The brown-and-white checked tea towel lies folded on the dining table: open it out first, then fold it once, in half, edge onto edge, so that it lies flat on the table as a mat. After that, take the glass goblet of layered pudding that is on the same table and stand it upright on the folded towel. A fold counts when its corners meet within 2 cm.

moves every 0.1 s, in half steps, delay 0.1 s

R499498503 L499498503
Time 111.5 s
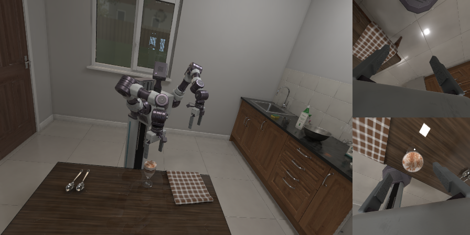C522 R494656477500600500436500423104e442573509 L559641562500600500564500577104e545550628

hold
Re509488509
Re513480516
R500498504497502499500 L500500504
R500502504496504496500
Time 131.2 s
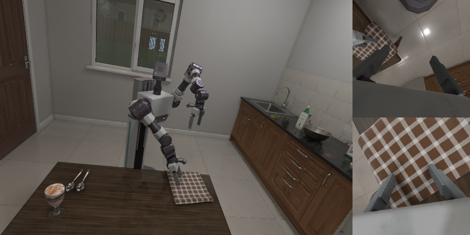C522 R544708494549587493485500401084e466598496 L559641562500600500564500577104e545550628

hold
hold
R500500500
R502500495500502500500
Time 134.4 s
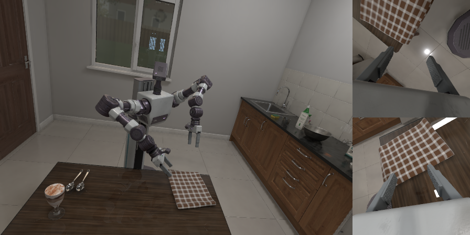C522 R523681480573569503501503400076e421602498 L560669537509593466452534581084e568569616

R450468516501480479500 L498542456477452516500
R454474512501486484500e428608522 L498536461479460515500e508540467
R459474512501486484496e445660519 L495534462481462516500
R458476514504484485500e479692517 L494532461481462516500
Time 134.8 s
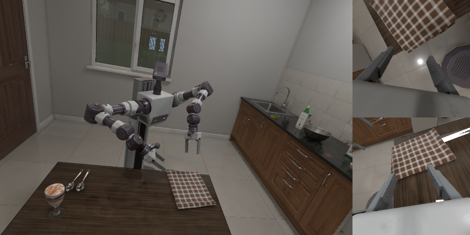C522 R514675483581558512514501401076e401619504 L560678527512589455424537554084e571579608

R454478516504484485500e495644521 L494532461479462517500
R453480517504486487500e495582521 L494534461479464517500
R445478516505484484500 L495538453475458521500
R433470518509480478500 L493546441469446527500
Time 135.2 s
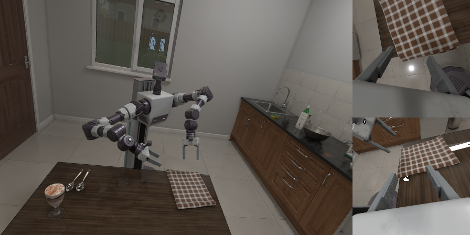C522 R505670486585548522525501403072e398649508 L558685519514584447409532527084e572587602

R420466518511478472500 L490558431464438531500
R417466517513476471497e470496521 L492558430466440530500
R423468516512478474500e467470514 L496556439469448527500
R436472514512480479500e476458505 L499550449475458521500
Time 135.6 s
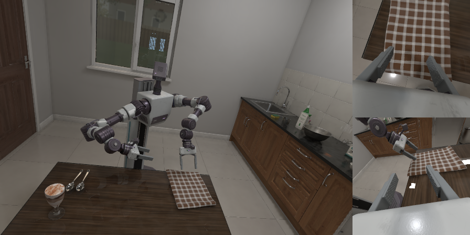C522 R490665490588529538539501408069e394655514 L557696505521575437402512483084e572604593

R453476513507486483500e483464502 L502542463482470513500
R467482510505490488500e490470498 L503532474488482508500
R479488506504494494500e496478500 L502522486
L503514492498498501500
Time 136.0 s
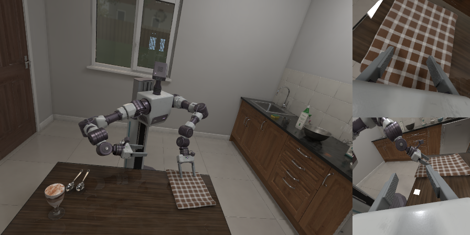C522 R482661492587518546547500412069e389650516 L557705497526570433407500464084e569617587

R497496504 Le501520497
L501502502
hold
hold
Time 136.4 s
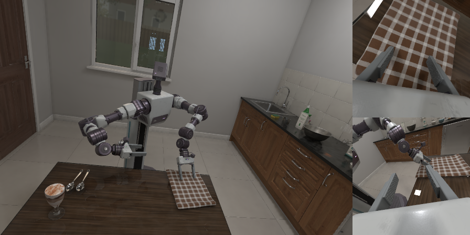C522 R481660492587517547548500412069e389648516 L557706497526570434407500463084e569620587

hold
hold
hold
R500500504 L500496504
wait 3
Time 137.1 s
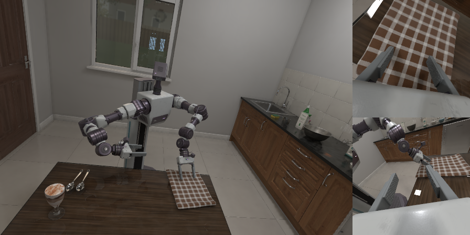C522 R481661492587517547548500412069e389649516 L557706497526570433407500464084e569620587

hold
L499502503
L499506503
L499506503
L499506503
L499508503
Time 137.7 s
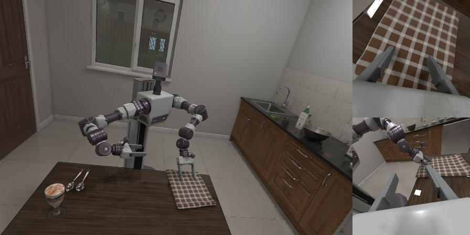C522 R481661492587517547548500412069e389649516 L557707497526570433407500464084e569621587

L501506502
L502506499
L505506493501502502500
L509508487
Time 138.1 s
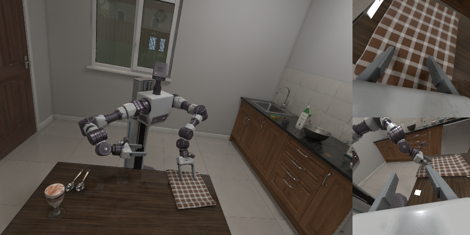C522 R481661492587517547548500412069e389648516 L557707496526569433407500464083e569621587

L513506482500504500500
L513506478500506500500
L515506477501506502500
L517506476501506502500
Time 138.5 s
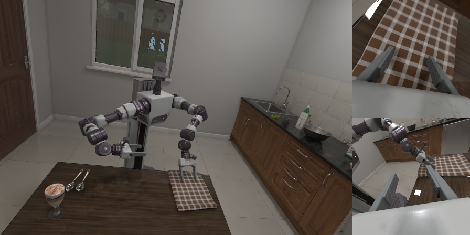C522 R481661492587517547548500412069e389648516 L559707492524569432406500466083e569622586

L517506476
L516506474500506500500
L516506474501506502500
L516506474501506502500
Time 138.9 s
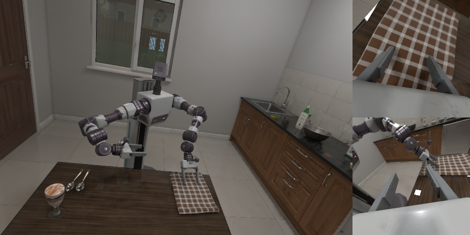C522 R481661492587517547548500412069e389648516 L563707487522569431405500470083e568624586

L515506477501506502500
L512506479500506500500
L510506484
L506506490
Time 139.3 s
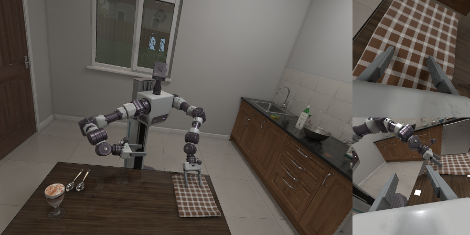C522 R481661492587517547548500412069e389648516 L565707481519569430404500473083e567626585

L504506496501502502500
hold
hold
hold
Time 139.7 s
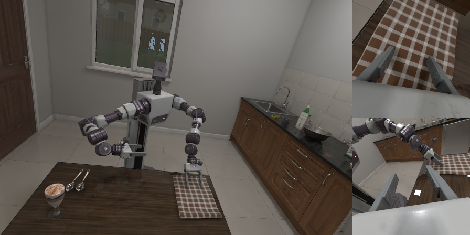C522 R481661492587517547548500412069e389648516 L566707480519569430403500474083e566627584

L503490505503496501490e496500497
L505480511506490504490e500502500
L515470521511482508490e499492498
L522468536514472511482e491478496
L531474549517464512500
